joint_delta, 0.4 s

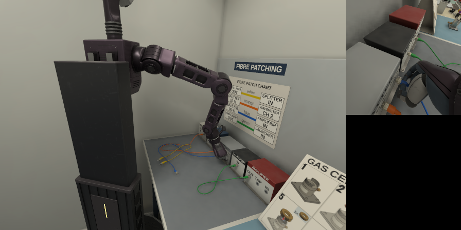R joints 43 71 -117 85 38 -45 -138, 228 -515 40, 48 -22 -85, -82 -47 -34, 0, tips 14 31 89, 15 48 91, 5 37 52, -8 36 47, -19 35 43. Torso joints 909. Base. Camera -603 -405 576, 92 21 -34, 23 -97 1

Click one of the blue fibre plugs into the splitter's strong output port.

R510495503470547513467500t505523483i506476479m500500500r500500500l500500500 B500500500
